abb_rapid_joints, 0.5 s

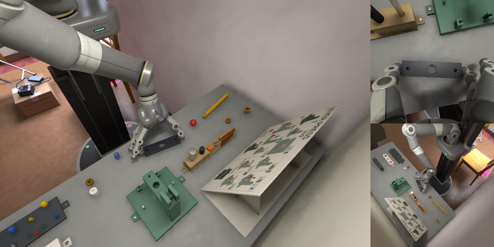R joints 24 79 42 131 62 -74 68, 453 111 29, 38 -8 -92, -21 -98 0, 147, tips 0 -87 177, 30 114 166, 0 83 179, -30 114 166. Torso joints 912. Camera 860 -82 667, -51 39 -76, 61 79 0
MoveAbsJ [24.5,78.8,41.7,131.4,62.1,-73.8,67.7], vmax, fine, tool0;
g_MoveTo 146.8;
Set_thumb [0.0,-86.9,177.1];
Set_index [30.3,113.8,165.5];
Set_middle [0.0,83.2,179.4];
Set_ring [-30.3,113.8,165.5];
Set_torso [912.5];

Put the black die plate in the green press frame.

MoveAbsJ [39.4,68.4,40.1,133.0,51.7,-54.0,42.7], vmax, fine, tool0;
g_MoveTo 131.8;
Set_thumb [0.0,-77.5,179.9];
Set_index [30.3,98.4,174.9];
Set_middle [0.0,68.4,183.0];
Set_ring [-30.3,98.4,174.9];
